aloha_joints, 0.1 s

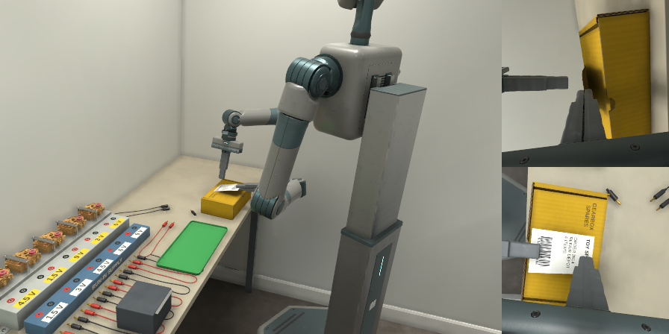R joints 53 4 -77 79 58 -80 -44, 548 129 128, -4 21 -98, 91 40 5, 0. L joints 6 13 -74 93 -68 -96 9, 462 101 98, 89 41 -20, -19 -8 -98, 0. Torso joints 935. Base. Camera -668 1284 860, 62 -69 -38, -72 -69 7
[0.110, 0.229, -1.286, 1.620, -1.183, -1.670, 0.156, 0.00, 0.923, 0.062, -1.346, 1.371, 1.012, -1.404, -0.772, 0.00, 0.935, 0.000, 0.000, 0.000]

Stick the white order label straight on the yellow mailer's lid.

[0.107, 0.224, -1.286, 1.600, -1.183, -1.663, 0.172, 0.00, 0.893, 0.029, -1.364, 1.272, 1.001, -1.353, -0.833, 0.00, 0.935, 0.000, 0.000, 0.000]
